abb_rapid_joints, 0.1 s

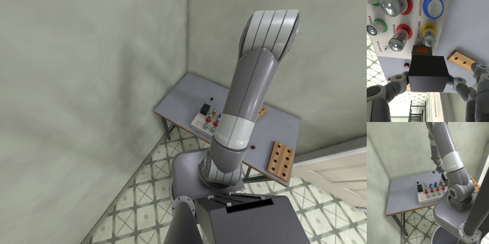R joints 19 32 -21 121 -34 31 13, 364 -370 992, -19 -34 -92, 82 -57 4, 64, tips 0 -45 175, 30 97 176, 0 42 178, -30 97 176. Torso joints 876. Camera 4 146 1728, 48 -8 -87, -16 -99 0
MoveAbsJ [19.4,32.3,-21.1,121.4,-33.9,31.5,13.5], vmax, fine, tool0;
g_MoveTo 64.2;
Set_thumb [0.0,-45.0,175.4];
Set_index [30.3,97.0,175.8];
Set_middle [0.0,42.5,177.6];
Set_ring [-30.3,97.4,175.7];
Set_torso [876.4];

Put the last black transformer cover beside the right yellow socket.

MoveAbsJ [20.6,35.1,-22.1,121.7,-32.3,29.6,16.0], vmax, fine, tool0;
g_MoveTo 49.8;
Set_thumb [0.0,-18.8,169.4];
Set_index [30.3,96.7,176.0];
Set_middle [0.0,5.2,166.6];
Set_ring [-30.3,97.0,175.9];
